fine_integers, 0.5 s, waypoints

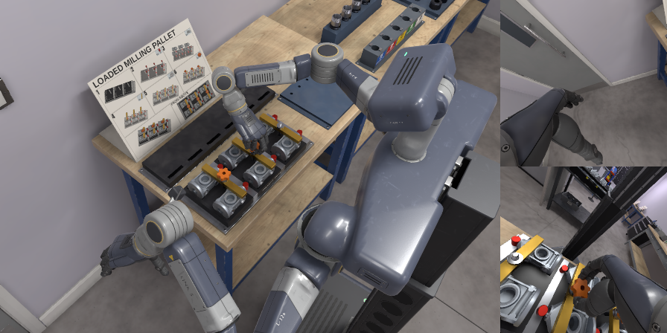R 457 -101 105, 0 -1 -100, -99 16 0, 30, tips 15 24 124, 24 69 126, 6 69 126, -10 41 64, -21 39 58. L 403 440 271, -13 7 -99, -93 -35 10, 96, tips 15 12 123, 21 -106 124, 4 -106 125, -13 -107 122, -28 -104 102. Base. Camera -4 662 1215, 31 -50 -81, -83 -56 3
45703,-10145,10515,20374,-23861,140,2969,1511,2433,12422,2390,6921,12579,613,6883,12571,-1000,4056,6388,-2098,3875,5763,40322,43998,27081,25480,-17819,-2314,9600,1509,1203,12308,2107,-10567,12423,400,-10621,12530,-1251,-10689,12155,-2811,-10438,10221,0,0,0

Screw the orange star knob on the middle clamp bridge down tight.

45691,-10185,10502,4901,-31028,98,1401,1701,4503,11855,2203,5616,12275,595,5680,12170,-987,4094,5823,-2029,3941,5379,40293,43886,27136,25492,-17826,-2326,9600,1509,1203,12308,2107,-10567,12423,400,-10620,12530,-1251,-10689,12155,-2811,-10438,10221,14,9,4
